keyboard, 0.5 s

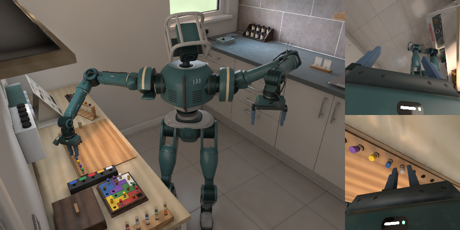R -600 962 1237, 0 100 0, -95 0 30, 26. L 383 658 1020, 0 100 0, -99 0 14, 110. Base. Camera 1013, -2 51 86, 100 4 0

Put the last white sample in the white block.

R> f1 e1 x14
